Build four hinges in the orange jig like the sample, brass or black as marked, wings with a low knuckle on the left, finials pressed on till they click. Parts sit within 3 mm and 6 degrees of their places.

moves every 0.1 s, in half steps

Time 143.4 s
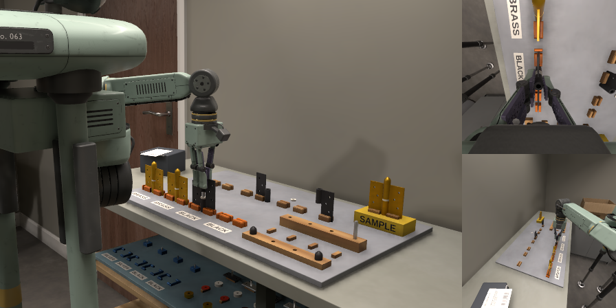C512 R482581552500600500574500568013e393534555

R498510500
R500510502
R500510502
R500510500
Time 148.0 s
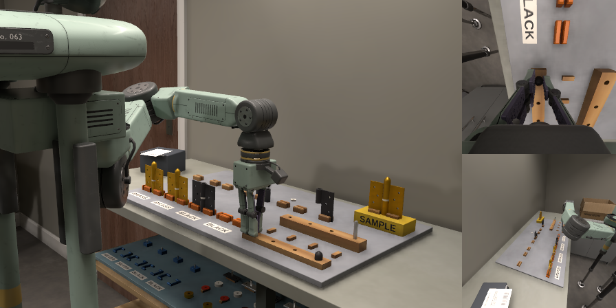C512 R512595507500600500574500568014e442535565

hold
R500496500
R500478500
R500460502
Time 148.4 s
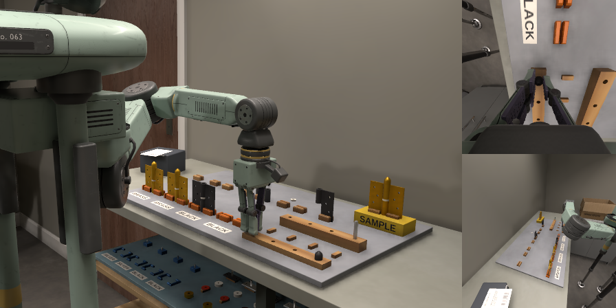C512 R512593507500600500574500568014e442534565

R504458510
R508464524
R513472546
R515476568
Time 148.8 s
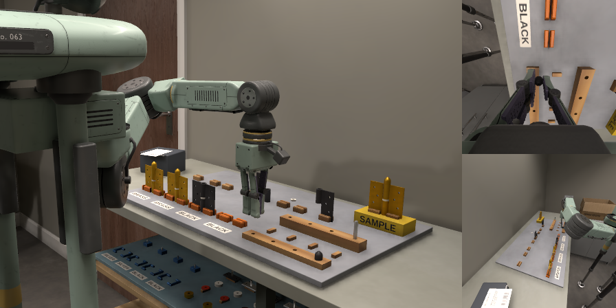C512 R513585512500600500574500567013e440532564

R508478584
R498480588
R480482586
R464482581
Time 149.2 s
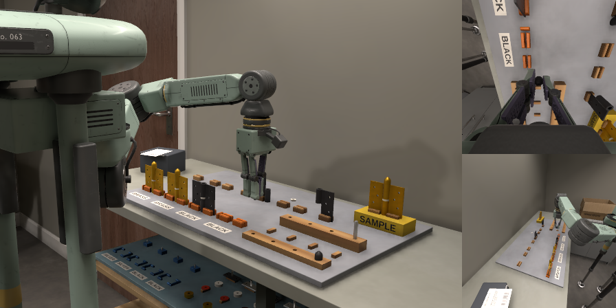C512 R513580531500600499574500568013e430535565

R449482573
R437484563e418492486
R427486555e408480476
R421486546e410490474
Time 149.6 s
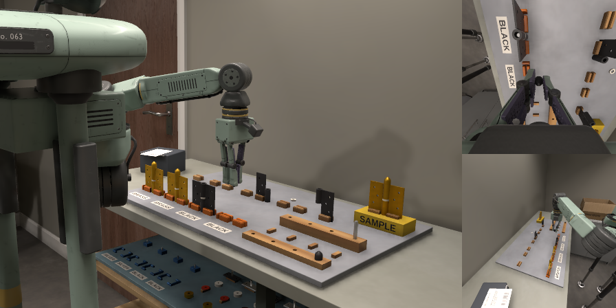C512 R499576546500600500574500568013e412534563

R425490537
R429494529e427500473
R446496519e443486471
R466500509e462484477
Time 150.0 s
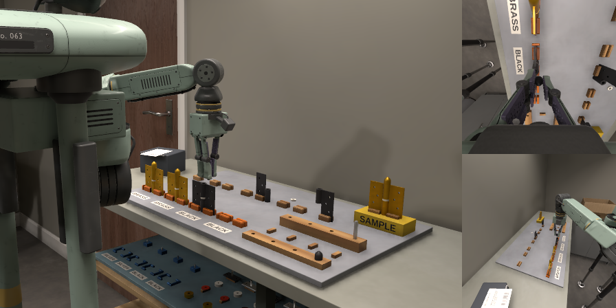C512 R484575552501600500574500568013e396534556

R486506504e484494490
R498508502e496500498
hold
hold
